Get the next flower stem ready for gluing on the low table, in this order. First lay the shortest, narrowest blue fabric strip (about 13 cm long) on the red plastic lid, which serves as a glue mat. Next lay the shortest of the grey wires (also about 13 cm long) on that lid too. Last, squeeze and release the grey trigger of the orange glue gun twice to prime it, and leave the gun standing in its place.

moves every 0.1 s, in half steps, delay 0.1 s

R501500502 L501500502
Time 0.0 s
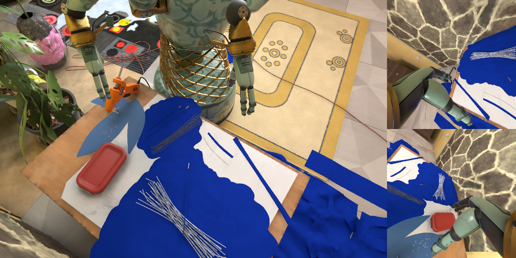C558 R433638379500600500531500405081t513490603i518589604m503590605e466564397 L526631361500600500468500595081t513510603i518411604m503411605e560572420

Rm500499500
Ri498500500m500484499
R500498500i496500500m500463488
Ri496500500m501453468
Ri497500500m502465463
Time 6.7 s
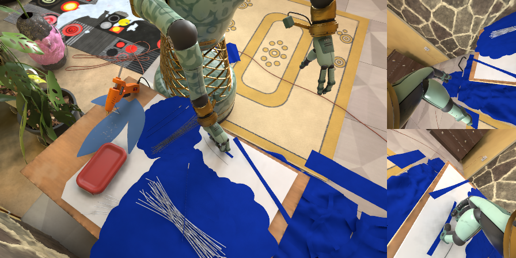C558 R519697361500600500563500423012t515522591i514556591m505536562e489601384 L578631379500600500468500595081t513510603i518411604m503411605e596579450

hold
Rt499499500
hold
Rt500504500i500497500
Ri500496500
hold
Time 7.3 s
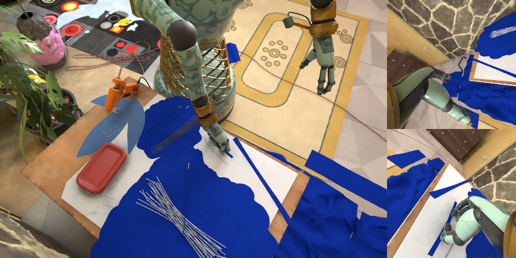C558 R519697361500600500563500423009t514524590i515555591m505536562e489601384 L578631378500600500468500595081t513510603i518411604m503411605e596579450

Rt500502500i500496501
R499502502t500502500i500496501
Ri500496501
Rt500502501i500496501
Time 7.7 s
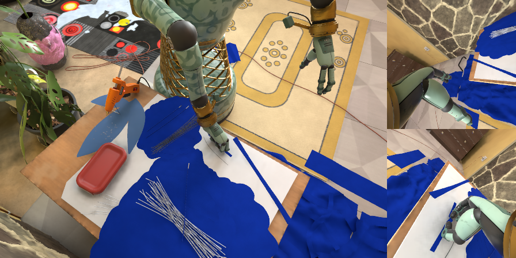C558 R519697361500600500563500423003t515527590i515550591m505536562e489601384 L578631378500600500468500595081t513510603i518411604m503411605e596579450

Rt500502501i500496501
Rt500503500i500496500
Rt500504500i501496500
Rt500504500i501496500
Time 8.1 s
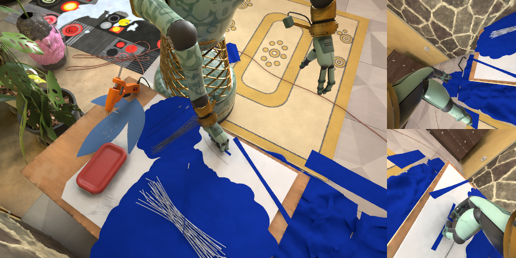C558 R519697361500600500563500423000t515530590i516545591m505536562e489601384 L578631378500600500468500595081t513510603i518411604m503411605e596579450

Rt500504500i500496500
Rt500504500
Rt500502499i500498499
Rt501504498i501496498m500500498
Rt501507496i501494496m500500497
hold
Rm500500497
Ri501494497
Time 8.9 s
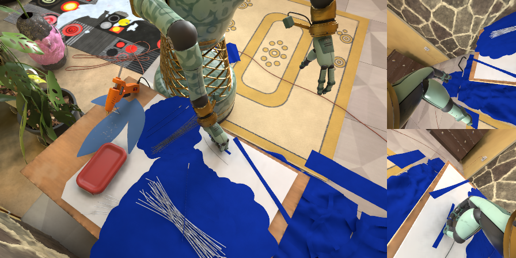C558 R519697361500600500563500423000t515532590i516543591m505537559e489601384 L578631378500600500468500595081t513510603i518411604m503411605e596579450

Rm500500497
hold
Rt501506497m500500497
R498498501t501505498i501495498
R498494501m500500498
R499486502i501496498m500501498
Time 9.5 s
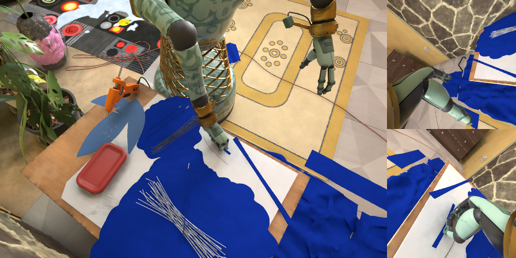C558 R519697361500600500563500423000t515532591i516543591m505537555e489601384 L578631378500600500468500595081t513510603i518411604m503411605e596579450

R499478502t500504498
R499468502m500501500
R499462502m500500501
R498464499
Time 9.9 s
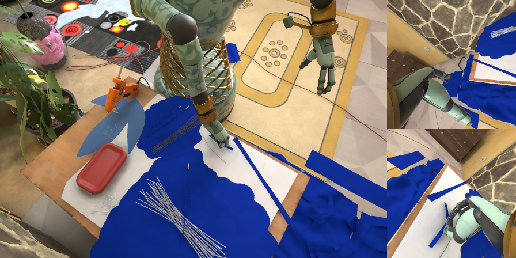C558 R519691362500600500563500423000t515532591i517542592m505538554e489594386 L578631378500600500468500595081t513510603i518411604m503411605e596579450

R498472499
R499486502m500500501
R499496502i500497498
hold
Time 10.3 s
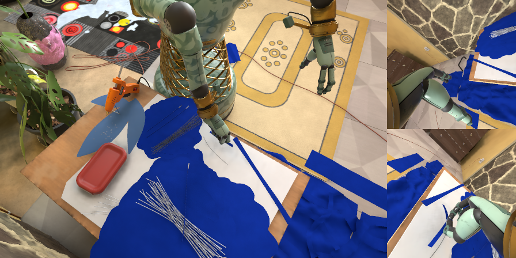C558 R519686362500600500563500423000t515532591i517543591m505537555e488591387 L578631378500600500468500595081t513510603i518411604m503411605e596579450

hold
R488496497500504500500
R472490495500508500500
R453482491500514500500
R433476488500520500500
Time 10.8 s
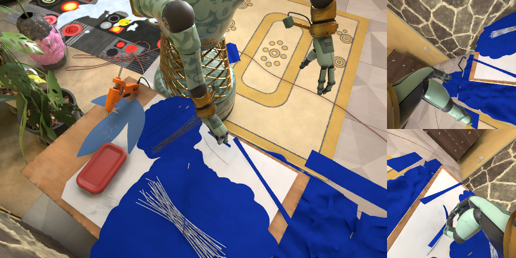C558 R514684361500600500560500420000t515532591i517543591m505538555e485588386 L578631378500600500468500595081t513510603i518411604m503411605e596579450

R417472484500524500500
R408472481500528500500
R403478482500532500500
R401486481499534502500
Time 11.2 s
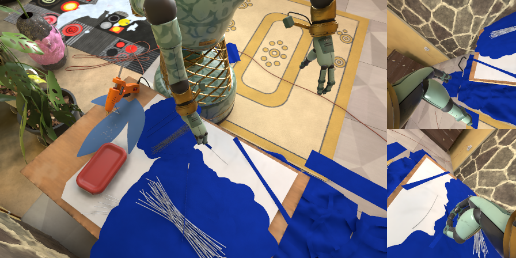C558 R496678357501600500543500410000t514532591i517543591m505538555e473582384 L578631378500600500468500595081t513510603i518411604m503411605e596579451

R401494481499536502500
R401500481500536500500
R399504481499536502500
R400504479499538502500
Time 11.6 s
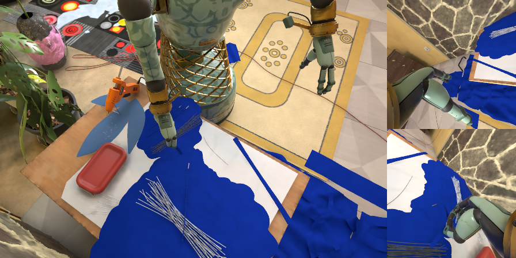C558 R474677352501600500517500401000t514532591i517543591m505538555e460581383 L578631378500600500468500595081t513510603i518411604m503411605e596579451

R402502480499538502500
R402502480499538502500
R401504481499538502500
R401504481499536502500
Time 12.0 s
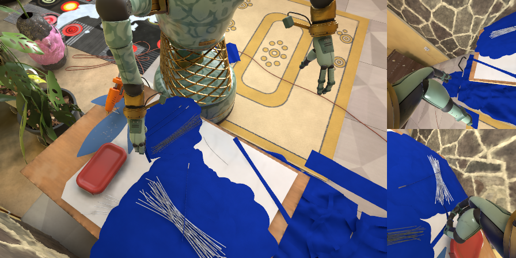C558 R452678348501600500488500401000t514532591i517543591m505538555e450582383 L578631378500600500468500595081t513510603i518411604m503411605e596579451

R402504480499536502500
R406506481499534502500
R415512483499528502500
R429520485499522502500
